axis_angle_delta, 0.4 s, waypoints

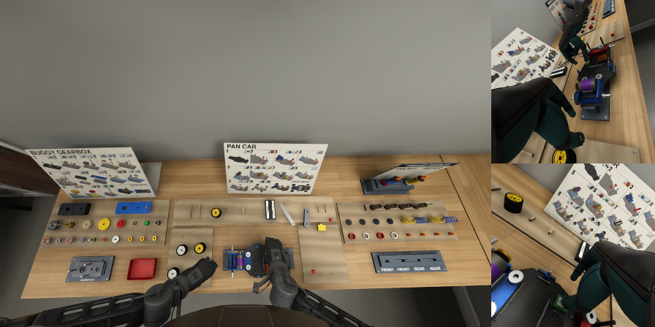R 152 -95 63, 0 1 -100, 100 2 0, 17, tips 15 24 124, 15 70 126, 7 44 74, -10 40 66. L 81 145 111, 0 1 -100, -58 81 1, 17, tips 15 -24 124, 15 -70 125, 6 -43 74, -10 -40 66. Base. Head 0 69. Camera 216 0 887, 36 0 -93, 0 -100 0

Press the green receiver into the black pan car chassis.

right position: -0.1 0.0 -1.3; gripper: 1.7; thumb: 0.0 0.0 0.0; index: 0.0 0.0 0.0; middle: 0.0 0.0 0.0; ring: 0.0 0.0 0.0
left position: 0.0 0.0 0.0; rotation: 0.54 0.23 0.81 0.1; gripper: 1.8; thumb: 0.0 0.0 0.0; index: 0.0 0.1 0.0; middle: 0.0 0.0 0.0; ring: 0.0 -0.1 -0.1
head: -0.1 0.0
